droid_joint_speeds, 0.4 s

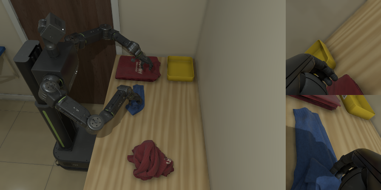R joints 62 27 -77 99 51 -67 30, 508 -6 50, -10 -9 -99, 75 65 -14, 44, tips 12 11 104, 18 68 105, 3 68 105, -10 68 102, -23 70 92. L joints 70 59 -74 104 52 -65 50, 576 264 133, 0 0 -100, -100 0 0, 37, tips 13 -15 104, 17 -64 105, 3 -64 105, -10 -64 103, -23 -67 91. Torso joints 706. Base. Camera 641 -968 1265, -5 65 -76, 100 8 1

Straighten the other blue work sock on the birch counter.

[-0.02, 0.25, 0.09, 0.40, -0.07, 0.00, 0.11, 0.45, 0.000, 0.000, 0.000, 0.000, 0.000, 0.000, 0.000, 0.000, 0.000, 0.000, 0.000, 0.000, 0.000, 0.000, 0.000, 0.00, 0.00, 0.00, 0.00, 0.00, 0.00, 0.00, 0.54, 0.000, 0.000, 0.000, 0.000, 0.000, 0.000, 0.000, 0.000, 0.000, 0.000, 0.000, 0.000, 0.000, 0.000, 0.000, 0.000, 0.000, 0.000, 0.000]
